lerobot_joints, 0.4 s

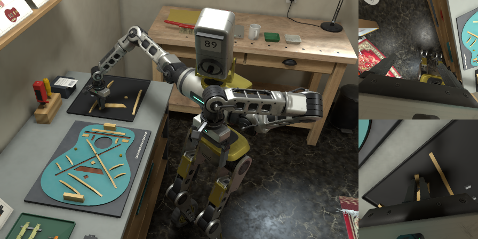R joints 16 106 -63 87 -65 47 -38, 232 -620 39, 0 0 -100, 24 -97 1, 9. L joints -11 135 39 103 138 -97 37, 342 265 425, 0 0 -100, 0 -100 0, 110. Torso joints 437. Base. Camera 930 755 1181, -53 -56 -64, -74 67 3
{"right_j1.pos": 15.7, "right_j2.pos": 106.2, "right_j3.pos": -62.6, "right_j4.pos": 86.6, "right_j5.pos": -65.2, "right_j6.pos": 46.9, "right_j7.pos": -38.3, "right_grip.pos": 8, "left_j1.pos": -10.6, "left_j2.pos": 134.9, "left_j3.pos": 38.7, "left_j4.pos": 103.4, "left_j5.pos": 138.4, "left_j6.pos": -97.0, "left_j7.pos": 36.8, "left_grip.pos": 100, "t1.pos": 437.4, "forward.pos": 0.0, "left.pos": 0.0, "turn_left.pos": 0.0}

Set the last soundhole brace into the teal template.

{"right_j1.pos": 17.3, "right_j2.pos": 106.9, "right_j3.pos": -52.9, "right_j4.pos": 94.7, "right_j5.pos": -73.7, "right_j6.pos": 55.1, "right_j7.pos": -31.3, "right_grip.pos": 0, "left_j1.pos": -10.6, "left_j2.pos": 134.9, "left_j3.pos": 38.7, "left_j4.pos": 103.3, "left_j5.pos": 138.4, "left_j6.pos": -97.1, "left_j7.pos": 36.7, "left_grip.pos": 100, "t1.pos": 436.9, "forward.pos": 0.0, "left.pos": 0.0, "turn_left.pos": 0.0}
